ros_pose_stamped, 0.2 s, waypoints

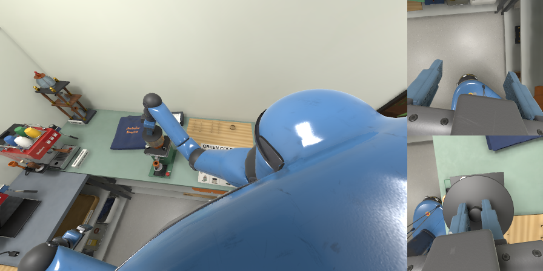R 622 -90 1145, 22 26 -94, 77 -63 0, 22. L 376 386 1038, 29 18 -94, 50 -86 -1, 94. Base. Head -38 55. Camera 87 -45 1746, 45 -35 -82, -62 -79 0
right_pose: {position: {x: 0.6225, y: -0.0904, z: 1.1455}, orientation: {x: -0.890, y: -0.422, z: -0.158, w: 0.074}}
right_gripper: {position: 0.0215}
left_pose: {position: {x: 0.3759, y: 0.3863, z: 1.0381}, orientation: {x: -0.951, y: -0.255, z: -0.167, w: 0.048}}
left_gripper: {position: 0.0940}
base: {forward: 0.0000, left: 0.0000, turn_left: 0.000}
head: {pan: -0.663, tilt: 0.960}

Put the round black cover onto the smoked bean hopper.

right_pose: {position: {x: 0.6208, y: -0.0889, z: 1.1442}, orientation: {x: -0.890, y: -0.421, z: -0.156, w: 0.077}}
right_gripper: {position: 0.0126}
left_pose: {position: {x: 0.3758, y: 0.3863, z: 1.0381}, orientation: {x: -0.951, y: -0.255, z: -0.167, w: 0.048}}
